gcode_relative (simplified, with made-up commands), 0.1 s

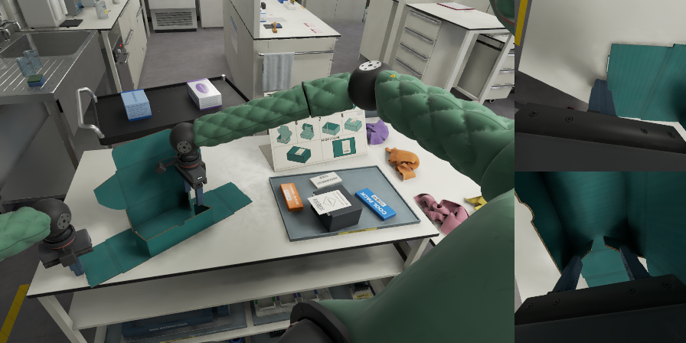R 798 120 88, 1 0 -100, 96 27 1, 66. L 701 471 12, 0 0 -100, 13 -99 0, 0. Base. Camera 43 235 774, 72 -32 -62, -39 -92 2

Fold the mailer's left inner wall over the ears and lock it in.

T1 G91 G1 X0.0 Y0.0 Z0.0 A0.0 B0.0 C0.0 S67.2
T2 G91 G1 X0.3 Y-0.5 Z1.4 A0.3 B-1.0 C0.1 S0.3
